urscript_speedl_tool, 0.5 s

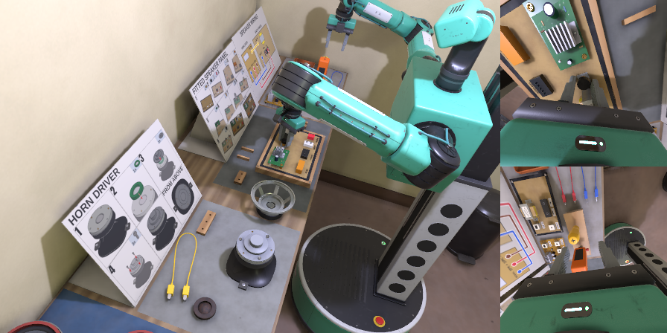R 452 694 1582, 1 100 -1, 96 -1 -28, 58. L 243 900 1158, -1 100 0, -64 0 77, 30. Base. Camera 950, 8 67 74, 99 -12 0

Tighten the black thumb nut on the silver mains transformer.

speedl(in_tool([0.000, 0.000, 0.000, 0.00, 0.00, 0.00]), a=5) # right
rq_move(121) # right
speedl(in_tool([0.000, 0.000, 0.000, 0.00, 0.00, 0.10]), a=5) # left
rq_move(225) # left
set_base([0.000, 0.000, 0.000])
